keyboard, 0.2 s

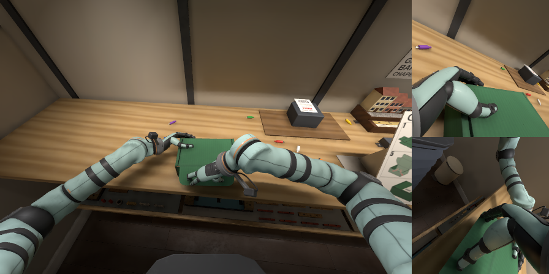R 3 446 223, -1 98 22, -100 1 -7, 81, tips 13 -10 103, 18 89 104, 2 92 104. L -58 441 385, 96 25 -10, -4 -22 -97, 45, tips 17 -15 105, 17 -72 107, 3 -73 105. Base. Head 0 39. Camera 1363, 0 73 69, 100 0 0

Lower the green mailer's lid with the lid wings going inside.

R> f9 w5 i3 x1 middle 0 0 1 L> z27 thumb -2 6 -1 middle 0 -1 0
